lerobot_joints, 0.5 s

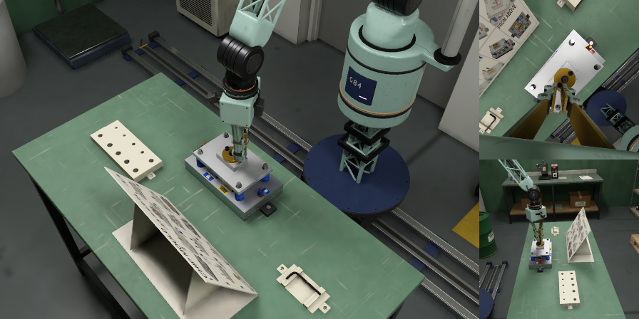R joints -3 37 110 -1 32 60, 755 30 154, 1 -1 -100, -84 -55 0, 11. Torso joints 167. Base. Camera 1390 741 1198, -44 -50 -75, -74 67 -1
{"j1.pos": -2.6, "j2.pos": 37.4, "j3.pos": 109.9, "j4.pos": -0.9, "j5.pos": 32.2, "j6.pos": 60.0, "grip.pos": 6, "t1.pos": 166.6, "forward.pos": 0.0, "left.pos": 0.0, "turn_left.pos": 0.0}

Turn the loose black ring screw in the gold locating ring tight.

{"j1.pos": -2.6, "j2.pos": 38.0, "j3.pos": 108.5, "j4.pos": -0.5, "j5.pos": 32.9, "j6.pos": 107.0, "grip.pos": 0, "t1.pos": 166.5, "forward.pos": 0.0, "left.pos": -0.1, "turn_left.pos": 0.0}
